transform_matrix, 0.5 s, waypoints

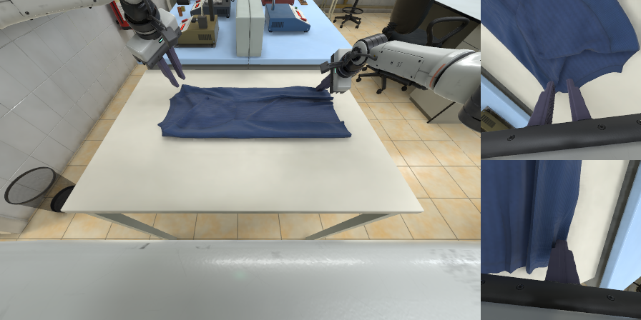R 771 -341 823, 59 0 -81, 81 0 59, 0. L 654 207 932, 37 0 -93, -78 54 -31, 24. Base. Head 0 57. Camera 140 0 1229, 55 0 -84, 0 -100 0
right matrix: 0.000 0.806 0.592 0.771 1.000 0.001 -0.001 -0.341 -0.001 0.592 -0.806 0.823; gripper: 0.000
left matrix: -0.504 -0.779 0.372 0.654 -0.839 0.544 0.001 0.207 -0.203 -0.312 -0.928 0.932; gripper: 0.024
base: 0.000 0.000 0.000
head: 0.000 0.993

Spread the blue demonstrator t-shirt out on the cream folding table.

right matrix: 0.000 0.808 0.590 0.787 1.000 0.001 -0.001 -0.340 -0.001 0.590 -0.808 0.822
left matrix: -0.505 -0.779 0.372 0.655 -0.839 0.544 0.001 0.207 -0.203 -0.312 -0.928 0.932
